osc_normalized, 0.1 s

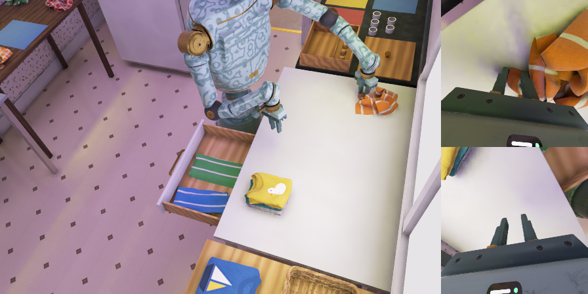R 419 -136 943, 17 -1 -98, -98 1 -17, 28. L 514 411 813, 5 0 -100, 98 -21 5, 28. Base. Camera 1184 -958 2279, -51 34 -79, 67 74 -11

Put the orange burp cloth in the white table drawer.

[0.000, 0.000, 0.000, 0.000, 0.000, 0.000, 0.49, 0.001, 0.000, -0.003, 0.000, 0.000, 0.000, 0.49, 0.000, 0.000, 0.000]
